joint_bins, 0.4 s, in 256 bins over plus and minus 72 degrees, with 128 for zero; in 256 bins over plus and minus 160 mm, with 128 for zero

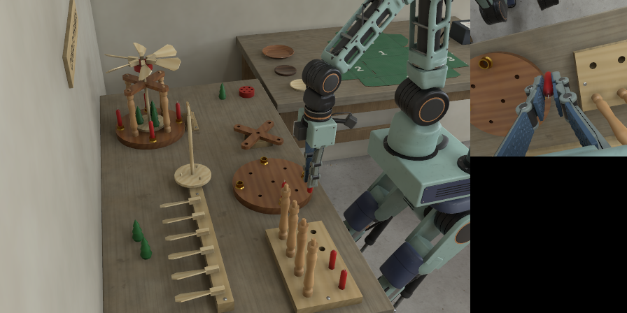R joints 3 4 16 128 -1 48 14, 366 76 120, 1 1 -100, 0 100 1, 13. Torso joints 296. Base. Camera 823 1000 900, -22 -79 -58, -96 27 -1

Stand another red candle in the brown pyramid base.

140 141 118 107 127 136 106 0 128 128 128 128
